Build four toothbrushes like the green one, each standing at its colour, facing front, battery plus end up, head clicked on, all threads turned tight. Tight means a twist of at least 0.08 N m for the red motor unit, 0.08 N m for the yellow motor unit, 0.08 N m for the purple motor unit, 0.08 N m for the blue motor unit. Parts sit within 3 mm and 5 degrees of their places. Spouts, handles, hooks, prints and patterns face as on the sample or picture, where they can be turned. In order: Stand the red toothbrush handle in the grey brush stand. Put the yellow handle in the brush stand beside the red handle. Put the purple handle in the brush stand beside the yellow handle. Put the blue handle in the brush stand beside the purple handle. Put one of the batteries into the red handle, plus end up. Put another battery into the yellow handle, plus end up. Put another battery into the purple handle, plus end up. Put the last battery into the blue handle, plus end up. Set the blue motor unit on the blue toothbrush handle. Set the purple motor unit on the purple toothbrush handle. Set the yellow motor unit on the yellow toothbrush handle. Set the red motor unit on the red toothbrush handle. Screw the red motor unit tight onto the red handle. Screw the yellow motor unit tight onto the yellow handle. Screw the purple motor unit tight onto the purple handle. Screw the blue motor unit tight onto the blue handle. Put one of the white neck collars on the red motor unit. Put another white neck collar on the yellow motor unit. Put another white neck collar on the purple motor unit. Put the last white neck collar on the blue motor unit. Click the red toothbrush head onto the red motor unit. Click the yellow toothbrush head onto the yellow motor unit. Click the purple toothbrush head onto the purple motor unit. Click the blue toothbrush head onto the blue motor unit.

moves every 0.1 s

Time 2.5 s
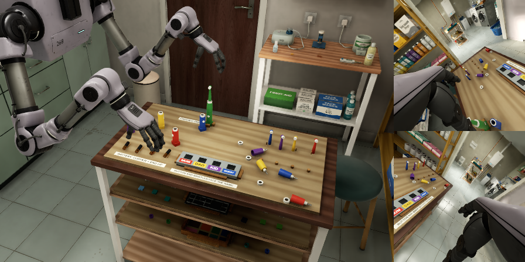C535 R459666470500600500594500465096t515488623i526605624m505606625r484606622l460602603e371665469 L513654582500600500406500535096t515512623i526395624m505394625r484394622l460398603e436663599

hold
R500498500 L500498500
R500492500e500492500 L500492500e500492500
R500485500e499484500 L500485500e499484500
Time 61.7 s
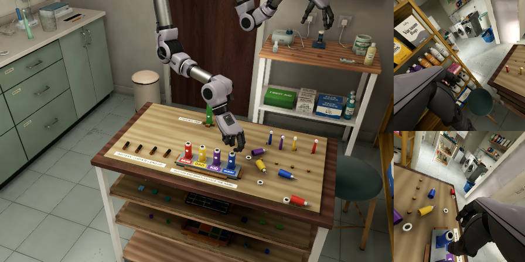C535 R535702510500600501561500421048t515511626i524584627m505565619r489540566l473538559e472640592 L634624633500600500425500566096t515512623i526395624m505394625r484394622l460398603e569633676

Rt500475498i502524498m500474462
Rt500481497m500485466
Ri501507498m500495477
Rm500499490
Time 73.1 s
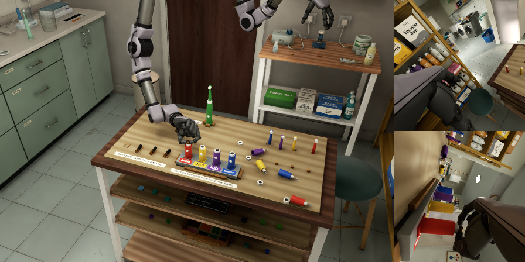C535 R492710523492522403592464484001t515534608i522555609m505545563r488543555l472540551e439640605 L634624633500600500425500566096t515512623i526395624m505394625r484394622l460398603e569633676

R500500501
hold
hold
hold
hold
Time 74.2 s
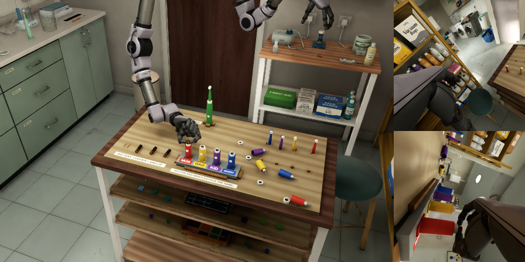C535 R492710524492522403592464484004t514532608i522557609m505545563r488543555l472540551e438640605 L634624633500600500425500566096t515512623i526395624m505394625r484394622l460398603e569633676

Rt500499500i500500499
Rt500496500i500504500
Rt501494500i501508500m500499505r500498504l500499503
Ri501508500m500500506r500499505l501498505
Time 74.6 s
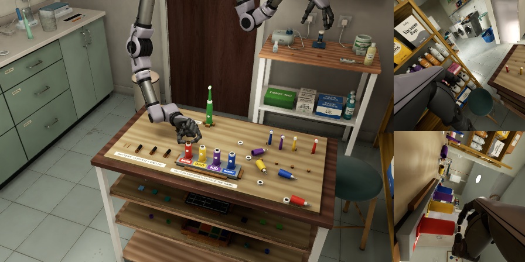C535 R492710524492522403592464484012t515527608i522563609m505544566r488542558l473539553e438640605 L634624633500600500425500566096t515512623i526395624m505394625r484394622l460398603e569633676

Rt501499500i501504500m500500506r500499505l501498506
Rm500500506r500499506l500499505
Rm500499505
Rt500501500r500499504
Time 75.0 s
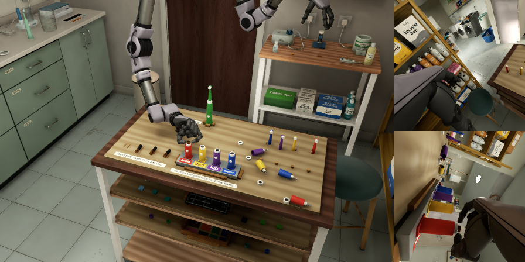C535 R492710524492522403592464484013t516527608i523566609m505543573r489540564l473538559e438640605 L634624633500600500425500566096t515512623i526395624m505394625r484394622l460398603e569633676

Rl500500501
R500491500m500500501
R500477500
R499467500
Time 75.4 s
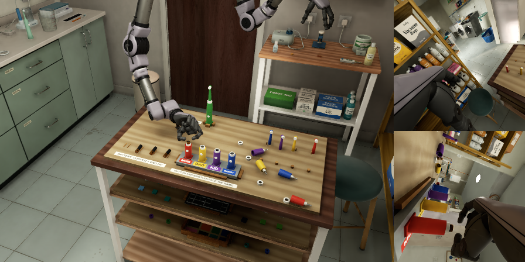C535 R492704524491522403592464484012t516528608i523566609m505543574r489540566l473538559e434639607 L634624633500600500425500566096t515512623i526395624m505394625r484394622l460398603e569633676

R499464500
R500472501
R500486501
hold
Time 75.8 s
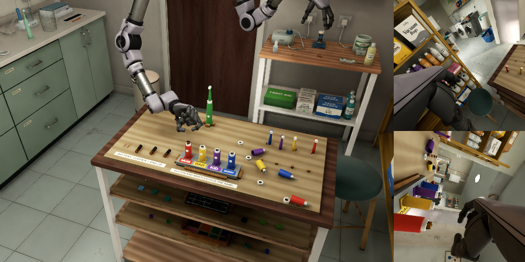C535 R492695524491522403592464484012t516528608i523566609m505543574r489540566l473538559e426637610 L634624633500600500425500566096t515512623i526395624m505394625r484394622l460398603e569633676

hold
hold
R500500500 B505500500
B516500500
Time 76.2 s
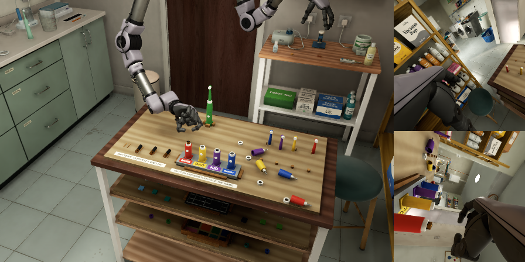C535 R492695523491522403592464484012t516528608i523565609m505543574r489540566l473538559e426637610 L635624632500600500425500566096t515512623i526395624m505394625r484394622l460398603e569633676

B532500500
B547499499
B557499499
B560499499
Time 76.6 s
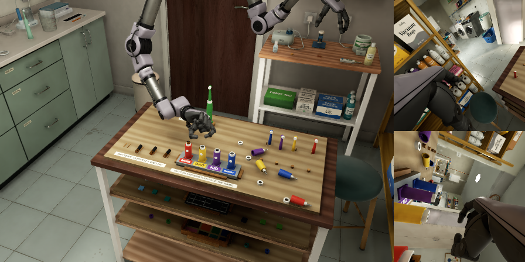C535 R507695510491522403592464484012t516528608i523565609m505543574r489540566l473538559e439637599 L650624619500600500425500566096t515512623i526395624m505394625r484394622l460398603e582633664

B555500500
B545500500
B533500500
B516500500
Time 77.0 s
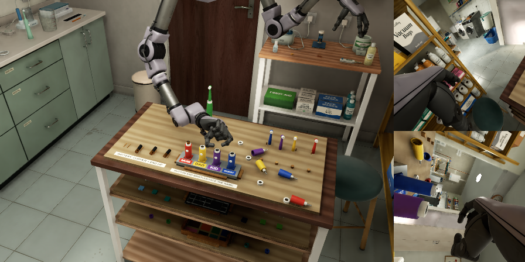C535 R520694498491522403592464484012t516528608i523565609m505543574r489540566l473538559e454637586 L663624607500600500425500566096t515512623i526395624m505394625r484394622l460398603e596633651

hold
hold
R500500500
hold
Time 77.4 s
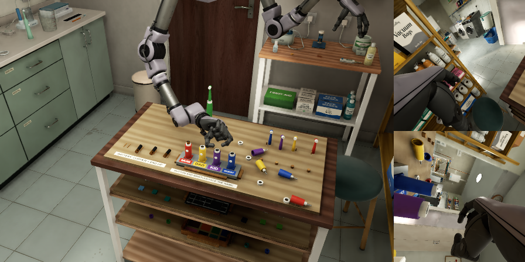C535 R520695499491522403592464484012t516528608i523565609m505543574r489540566l473538559e454637585 L662624608500600500425500566096t515512623i526395624m505394625r484394622l460398603e597633651

hold
hold
R491499497503502497500
R482498493506505495500
R476497493511507495500
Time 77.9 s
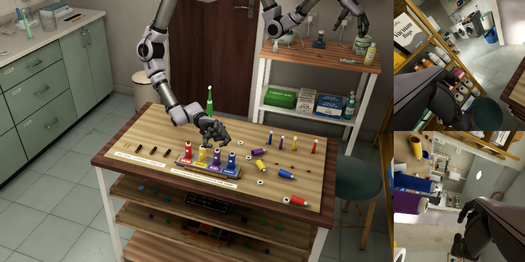C535 R516695497489526404590461479012t516528608i523565609m505543574r489540566l473538559e452636585 L662624608500600500425500566096t515512623i526395624m505394625r484394622l460398603e597633651

R477497494515508497500
R479499497517507500500
R481501498518505502500
R482504499518504503500
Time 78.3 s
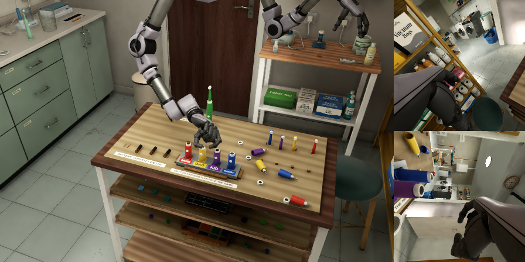C535 R507695496481548414587467462012t516528608i523565609m505543574r489540566l473538559e444631586 L663624607500600500425500566096t515512623i526395624m505394625r484394622l460398603e597633651

R482506499519503503500
R482508500519501504500
R481510501519500504500
R481512502518500504500
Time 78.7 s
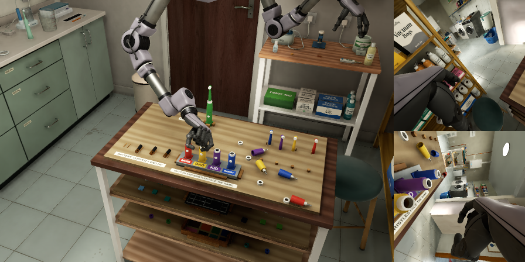C535 R499699496476568431587483454012t516528608i523565609m505543574r489540566l473538559e438627585 L662624607500600500425500566096t515512623i526395624m505394625r484394622l460398603e597633651

R481512503518500503500
R480513504518499503500
R479515505518498503500
R479517508519498502500
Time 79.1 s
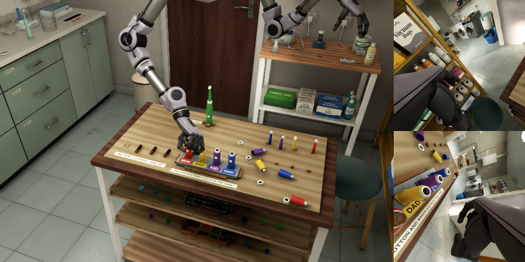C535 R491705499474583450588499453012t516528608i523565609m505543574r489540566l473538559e435625585 L663624607500600500425500566096t515512623i526395624m505394625r484394622l460398603e597633651

R478518511519498502500
R477519514520498501500
R477520516520498500500
R477520519520498499500
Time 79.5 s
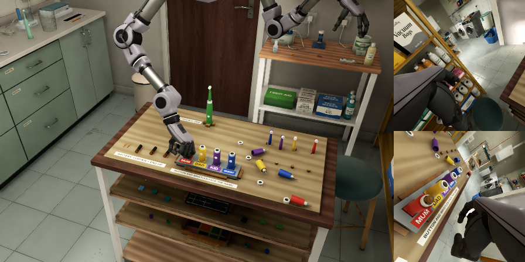C535 R482713505475593473590512458012t516528608i523565609m505543574r489540566l473538559e431621581 L663624607500600500425500566096t515512623i526395624m505394625r484394622l460398603e597633651

R476520521520499498500
R473520523520500496500
R472519524519501495500
R468518528519502493500
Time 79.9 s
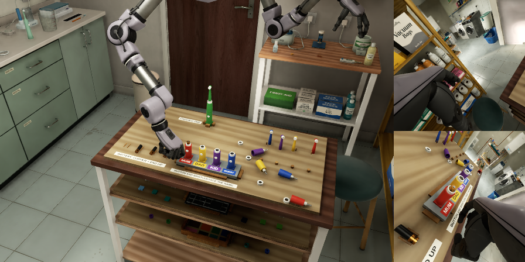C535 R472721515480598498591518463012t516528608i523565609m505543574r489540566l473538559e427615574 L663624607500600500425500566096t515512623i526395624m505394625r484394622l460398603e597633651

R464517529518504492500
R460513527515506491500
R457511526513508491500
R453507524509510491500
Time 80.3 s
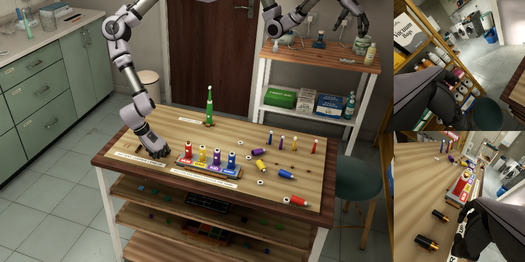C535 R456727527492598520590515460012t516528608i523565609m505543574r489540566l473538559e425609568 L662624607500600500425500566096t515512623i526395624m505394625r484394622l460398603e597633651

R450505524507512492500
R454503522503512494500
R462504521500512495500
R474504517499509497500
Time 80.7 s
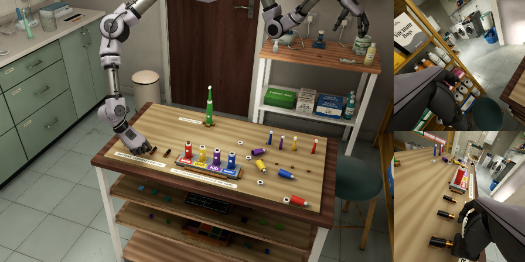C535 R439729537505597525584509446012t516528608i523565609m505543574r489540566l473538559e424608568 L662624607500600500425500566096t515512623i526395624m505394625r484394622l460398603e597633651

R486503511500505499500
R496502504500502500500
hold
hold
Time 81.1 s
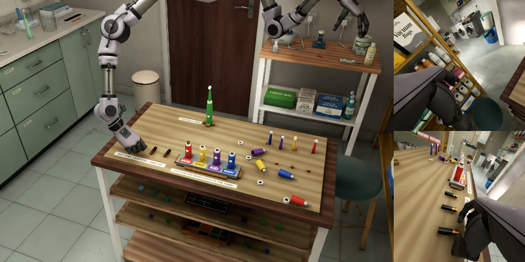C535 R435730539508597524581508442012t516528608i523565609m505543574r489540566l473538559e424609569 L663624608500600500425500566096t515512623i526395624m505394625r484394622l460398603e597633651

hold
R500505500501501500500
R500511501501502500500t500501500i500499500
R501513501t500504500i500496500
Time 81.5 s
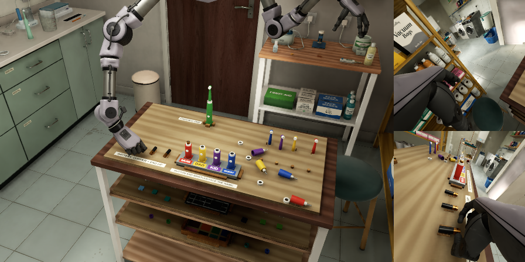C535 R435733540508597525580508441011t516528608i523565609m505543574r489540566l473538559e426611569 L663624607500600500425500566096t515512623i526395624m505394625r484394622l460398603e597633651

R500512501
R500508500t500503500i500496500
R500506500t500502500i500496500
Rt500502500i500496500
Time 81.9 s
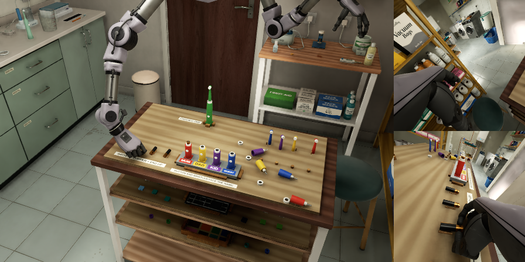C535 R435736540508597525580508441005t516532608i522559609m505543574r489540566l473538559e430616569 L663624607500600500425500566096t515512623i526395624m505394625r484394622l460398603e597633651

R500502500t500502500i500496500
Rt500499500i500500501
Rt501505497i500495497m500500498r500500499l500500499
Rt501512494i499489494m500500497r500500497l500500497
Rt502516492i499486491m500500497
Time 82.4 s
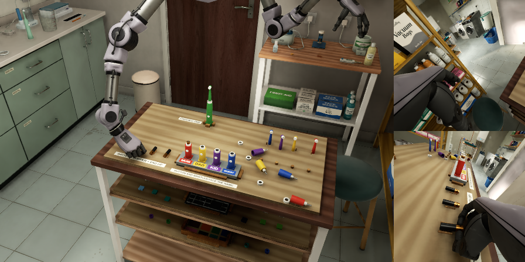C535 R435736540508597525580508441002t515534607i522557608m505543572r489540565l473538558e430616569 L663624607500600500425500566096t515512623i526395624m505394625r484394622l460398603e597633651

Rm500500497r500500497l500500497
Rt503515493i499486492m500500497r500500497l500500498
Rm500500497l500500498
Rm500500497r500500497l500500498
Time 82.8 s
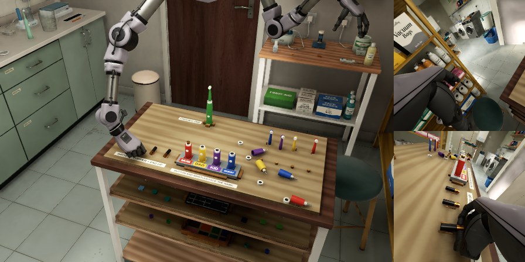C535 R435736540508597525580508441000t514535607i522556608m505543569r489540561l473538555e430616569 L663624607500600500425500566096t515512623i526395624m505394625r484394622l460398603e597633651

Rm500500497l500501498
Rm500500497r500501497l500501498
hold
Rt504515493m500501498r500501498l500501498
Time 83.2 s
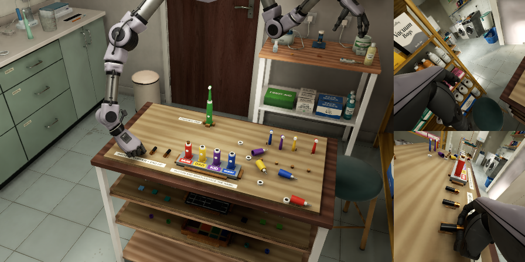C535 R435736540508597525580508441000t514535607i522556608m505544565r488541557l473539552e430616569 L663624607500600500425500566096t515512623i526395624m505394625r484394622l460398603e597633651

hold
hold
R499491500m500501499r500502499l500501499
R501482500501500501500
R509477499508499502500
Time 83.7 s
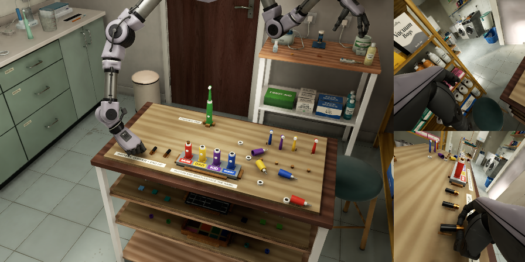C535 R435733540507597525580509441001t514535607i522557608m505545563r488543556l472540551e426612569 L663624608500600500425500566096t515512623i526395624m505394625r484394622l460398603e597633651

R521479498515497504500
R530480495516496508500
R533481493513497513500t504510496i499489494m500500499
R533482491507498515500t503505498i499494497
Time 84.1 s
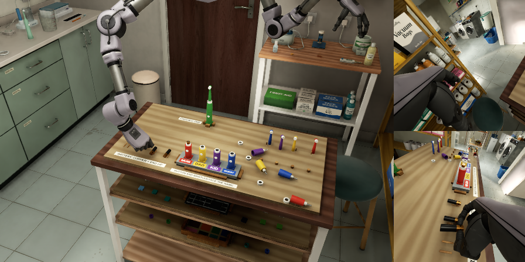C535 R445724539495590544580530448001t514535607i522557608m505545563r488543556l472540550e421603567 L662624607500600500425500566096t515512623i526395624m505394625r484394622l460398603e597633651

R532483490502499516500
R530482488497499517500
R529482488493500517500t502509497i499492496
R529482487490501517500t502510496i499490495
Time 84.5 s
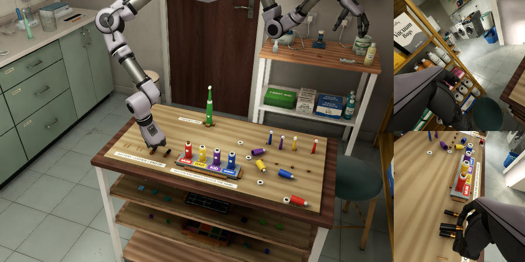C535 R457717535474587542572547449002t515534608i522557609m505545562r488543556l472540550e419603570 L663624607500600500425500566096t515512623i526395624m505394625r484394622l460398603e597633651

R527484488487502516500t503512495i499489494
R525485489485502515500t503514493i499487492
R523486491484501513500t504515492i499486491
R523486490484501512500t504516492
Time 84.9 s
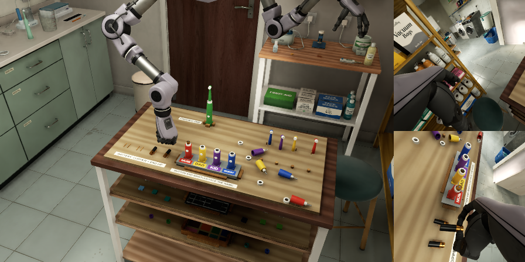C535 R467710529457586526561549438001t515535607i522556609m505545562r488543556l472540550e423612579 L663624607500600500425500566096t515512623i526395624m505394625r484394622l460398603e597633651

R523486491483501511500
R522487493482501510500
R520488494482501509500
R520489495481501509500
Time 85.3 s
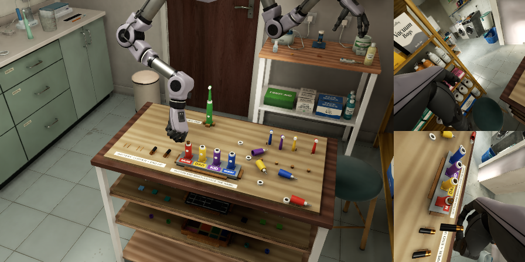C535 R475704526445583507553541425001t515535607i522556609m505545562r488543556l472540550e434624593 L663624608500600500425500566096t515512623i526395624m505394625r484394622l460398603e597633651

R520490494481500508500
R521491496481499507500
R520491495481498506500
R519492497481498506500
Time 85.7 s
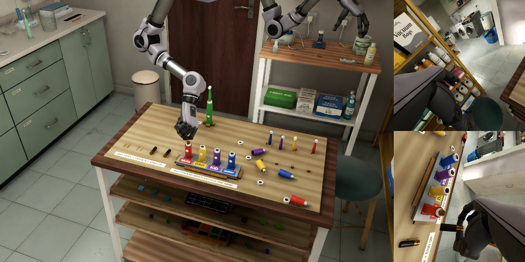C535 R484700523437576485550524417001t515535607i522556609m505545562r488543556l472540550e448633605 L663624607500600500425500566096t515512623i526395624m505394625r484394622l460398603e597633651

R519492497480498505500
R520493498480497504500
R519494498480496504500
R519495498481495504500
